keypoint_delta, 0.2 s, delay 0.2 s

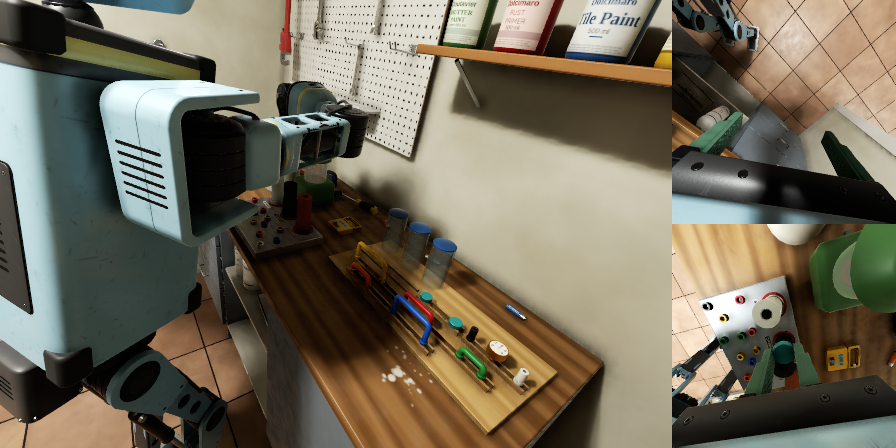R -110 354 954, 0 100 0, 85 0 52, 28. L -689 337 915, 1 100 0, -91 1 42, 110. Base. Camera 538, 6 50 86, 99 -12 0

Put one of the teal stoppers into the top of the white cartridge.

R465503535512501509490500495 L500500500500501500500501500 B500500500
